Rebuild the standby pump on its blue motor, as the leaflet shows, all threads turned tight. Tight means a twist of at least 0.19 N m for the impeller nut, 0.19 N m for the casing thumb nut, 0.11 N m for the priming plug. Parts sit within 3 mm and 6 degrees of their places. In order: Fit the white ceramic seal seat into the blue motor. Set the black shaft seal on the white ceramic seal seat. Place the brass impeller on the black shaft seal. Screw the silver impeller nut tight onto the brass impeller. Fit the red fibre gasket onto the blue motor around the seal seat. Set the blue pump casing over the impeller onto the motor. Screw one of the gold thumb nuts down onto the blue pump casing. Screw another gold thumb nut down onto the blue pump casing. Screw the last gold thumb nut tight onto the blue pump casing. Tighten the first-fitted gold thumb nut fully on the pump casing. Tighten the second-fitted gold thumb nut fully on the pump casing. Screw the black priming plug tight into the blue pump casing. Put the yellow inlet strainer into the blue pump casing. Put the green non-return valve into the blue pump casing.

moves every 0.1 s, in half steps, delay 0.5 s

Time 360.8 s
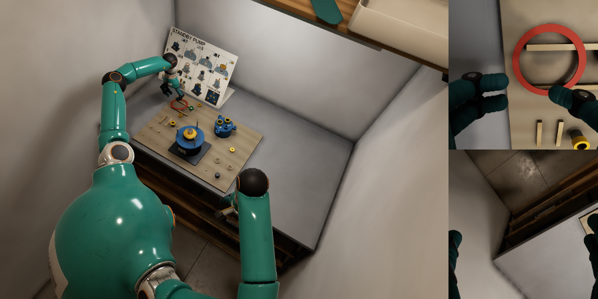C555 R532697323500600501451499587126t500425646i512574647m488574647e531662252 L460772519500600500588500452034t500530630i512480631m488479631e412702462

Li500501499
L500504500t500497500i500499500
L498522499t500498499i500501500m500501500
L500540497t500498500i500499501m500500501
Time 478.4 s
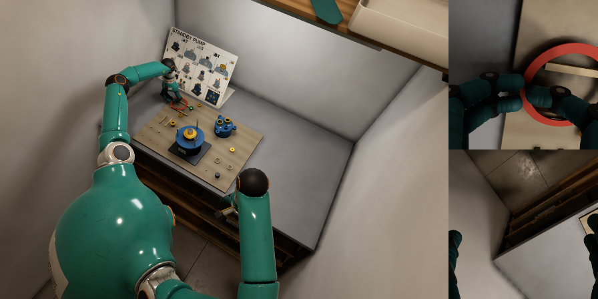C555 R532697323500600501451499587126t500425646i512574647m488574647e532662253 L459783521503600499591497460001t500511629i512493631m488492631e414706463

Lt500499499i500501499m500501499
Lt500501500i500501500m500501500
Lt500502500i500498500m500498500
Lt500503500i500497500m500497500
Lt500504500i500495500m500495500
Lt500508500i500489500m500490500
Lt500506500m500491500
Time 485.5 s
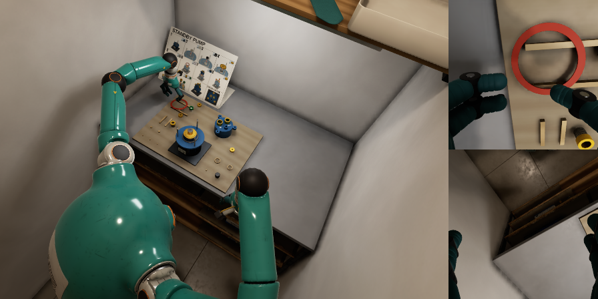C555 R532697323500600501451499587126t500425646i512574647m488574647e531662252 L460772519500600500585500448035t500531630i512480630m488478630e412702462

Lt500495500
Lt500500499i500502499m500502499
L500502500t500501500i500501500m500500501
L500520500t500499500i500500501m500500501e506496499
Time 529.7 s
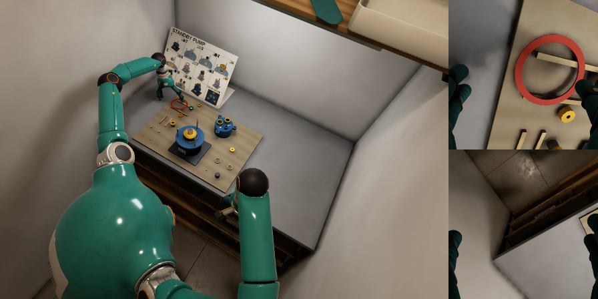C555 R532697323500600501451499587126t500425646i512574647m488574647e532662253 L458776520521598493593478471125t500571647i512429647m488429647e408703461

L526484493491418518500t500495500i500499500m500500499e520492503
L526482493492416519500i500500501m500500501
L523486493493416518500t500501499i500504499m500504499
L526484493496416517500t500499499i500503499m500504499
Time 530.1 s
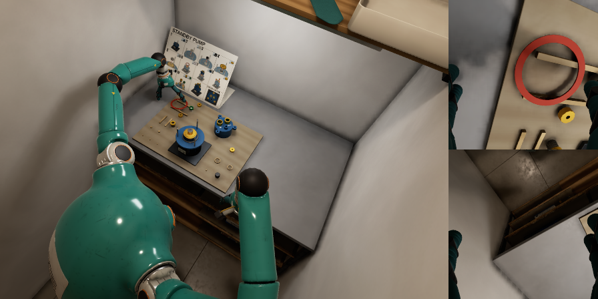C555 R532697323500600501451499587126t500425646i512574647m488574647e532662253 L458775520520598494595479477124t500571646i512430647m488430647e408703462

L526484493499414517500t500497499i500502499m500503499
L523486493502424514500t500498500i500501500
L514492496501456508500t500501500i500501500m500501500
Lt500500501i500502500m500502500
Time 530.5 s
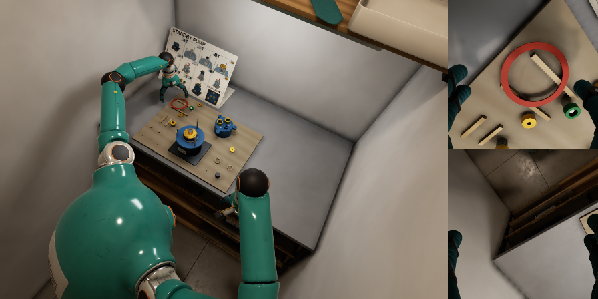C555 R532697323500600501451499587126t500425646i512574647m488574647e532662252 L464772519510599497593492536111t500564646i512435647m488435647e413702462

Lt500496501i500504501m500505501
Lt500499500i500501500m500501500
Lt500501499i500499500m500499500
Lt500505500i500495500m500495500
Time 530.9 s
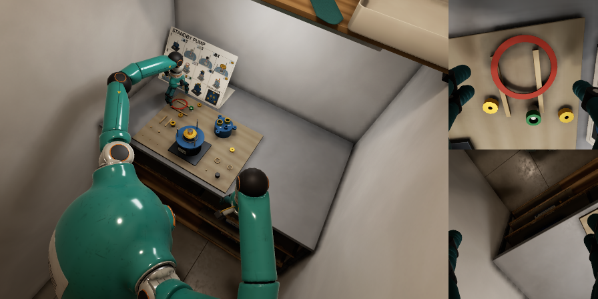C555 R532697323500600501451499587126t500425646i512574647m488574647e532662253 L469769517500600500559500580105t500561646i512439647m488440646e418702463

Lt500507501i500491501m500492501
Lt500511500i500490500m500492501
Lt500510499i500490499m500492500
Lt500508499i500495499m500495500
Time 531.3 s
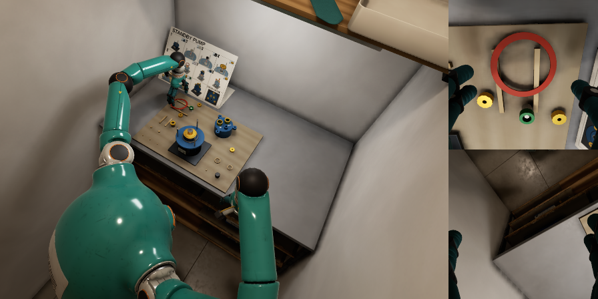C555 R532697323500600501451499587126t500425646i512574647m488574647e532662253 L469769517500600499558501582102t500561646i512441647m488442647e418703463

Li500496499m500495499
Lt500501500i500498500m500496500
hold
L497500500500504500500t500493500i500507500m500506500
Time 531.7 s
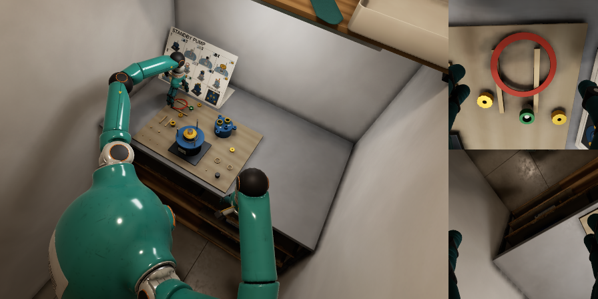C555 R532697323500600501451499587126t500425646i512574647m488574647e532662252 L469769517500600499558501582124t500572646i512430647m488432647e418703463

L494502501500518500500t500488500i500513500m500512500
L489502501500530500500t500488500i500512500
L487504503501534498500t500490499i500511499m500510499
L489504501501534498500t500493500i500512500m500511500
L487504500500534500500t500494500i500512500m500511500
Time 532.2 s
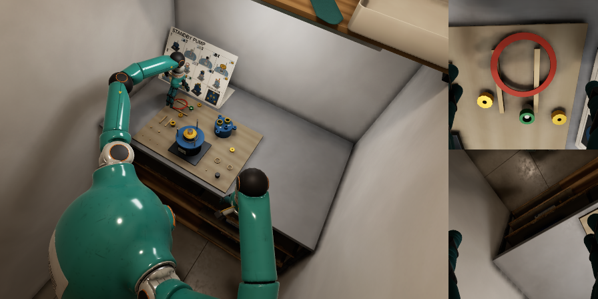C555 R532697323500600501451499587126t500425646i512574647m488574647e532662252 L469769517500600499558501581126t500575646i512426646m488426647e418702463

L486504502500534500500t500495500i500513500m500512500
L487504503500534500500t500494500i500512495m500511498
L489504501500534500500t500493499i500512490m500511493
L489504501500534500500t500491500i500513485m500512488
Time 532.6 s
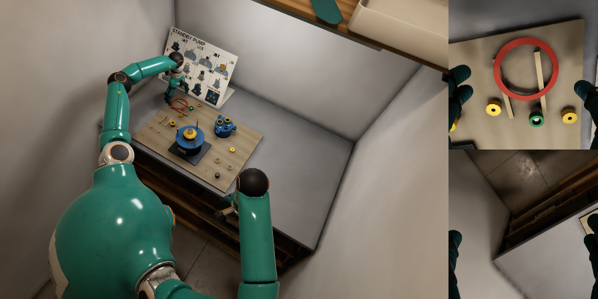C555 R532697323500600501451499587126t500425646i512574647m488574647e532662252 L467769518500600500574500567102t500561646i512442647m488441647e416702463

L489504501501534498500t500491498i500511489m500512486
L486504502501534498500t500490494i500511493m500511490
L486504502500534500500t500490491i500510498m500511495
L487504503500534500500t500489487i500511499m500510498
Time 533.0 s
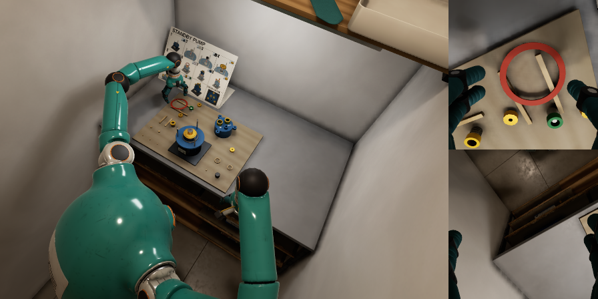C555 R532697323500600501451499587126t500425646i512574647m488574647e532662252 L464770518500600500589500546080t500554646i512458644m488455646e414702463

L487504503500534500500t500489490i500505500
L487504500500534500500t500491493i500505500m500505500
L490504500500530500500t500493497m500505500
L494502501500518500500t500494499
